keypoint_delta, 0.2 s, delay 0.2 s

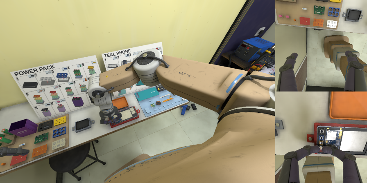R -144 599 272, 0 100 0, 92 0 38, 4, tips 0 -11 130, 0 10 131. L -422 383 34, 0 100 0, 86 0 51, 126, tips 0 75 146, 0 -74 147. Base. Head -30 50. Camera 618, 0 76 64, 100 0 0

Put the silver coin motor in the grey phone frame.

R500500500494500498506500503t500497500i500504500 L500500500 B500500500
